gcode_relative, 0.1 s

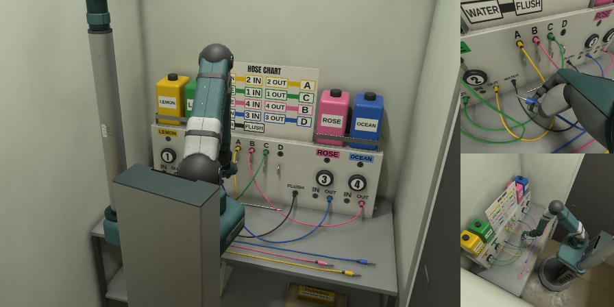R 512 187 212, 17 64 -75, 83 -51 -25, 1, tips 16 36 124, 16 60 126, 7 45 63. Base. Camera -816 -519 1072, 80 39 -45, 45 -90 1

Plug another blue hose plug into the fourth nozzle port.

G91 G1 X10.3 Y-16.4 Z9.8 A0.8 B1.6 C-3.6 S0.0
